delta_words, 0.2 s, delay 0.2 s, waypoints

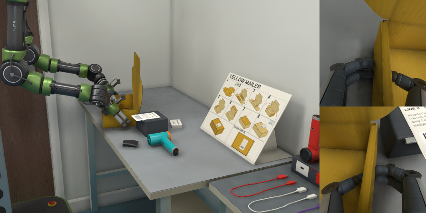R -152 613 1612, 59 77 23, 36 0 -93, 9, tips 0 -13 129, 12 12 131, -12 13 131. L -197 612 1870, 64 77 6, 15 -4 -99, 5, tips 0 19 124, 12 -3 127, -12 -3 127. Base. Camera 1429, 0 31 95, 100 0 0

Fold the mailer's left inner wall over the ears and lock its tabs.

R down 4 away 1 cw 1 tipright 1 close 3t500502500i500498500m500500500 L down 1 away 1 tipaway 2 ccw 3 tipleft 10 close 5t500499501i500504499m500504499 B500500500
